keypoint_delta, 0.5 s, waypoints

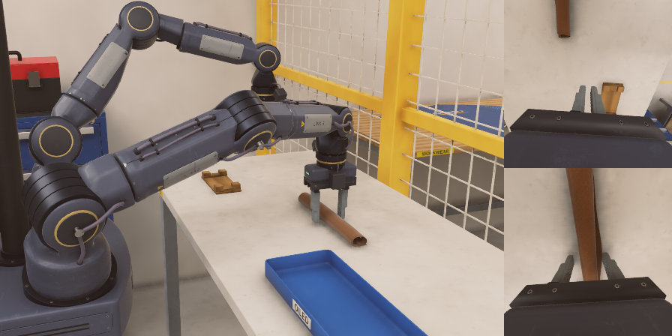R 177 512 1266, 0 100 0, 94 0 33, 55. L 32 398 1465, 0 100 0, -95 0 -33, 9. Base. Camera 531, 0 30 95, 100 0 0

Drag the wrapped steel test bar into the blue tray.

R499503500552500518453499483 L499500500496500499504500502 B500500500
